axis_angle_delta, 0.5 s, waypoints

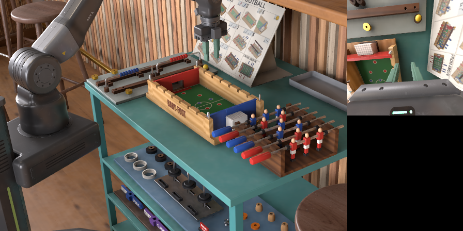R 691 -168 122, -1 0 -100, 94 -33 0, 31. Base. Camera -849 -1341 897, 66 59 -46, 64 -77 -7

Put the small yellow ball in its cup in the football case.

position: 8.3 9.5 -3.5; rotation: 0.69 -0.70 -0.18 0.7
base: 0.0 0.0 0.0
